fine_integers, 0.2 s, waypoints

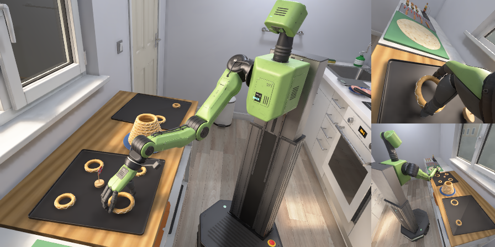R 718 -143 32, 3 -2 -100, 100 6 2, 88, tips 15 -4 125, 21 98 126, 4 100 126, -13 98 121. Base. Camera 1042 468 758, -62 -61 -49, -73 68 7
71843,-14280,3213,21385,22592,69,8849,1512,-420,12516,2090,9848,12649,404,10010,12580,-1275,9771,12137,0,0,0

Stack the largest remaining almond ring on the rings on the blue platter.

71835,-14292,4387,21384,22590,68,7355,1514,578,12641,2070,9240,12792,402,9895,12586,-1276,9789,12134,0,0,2
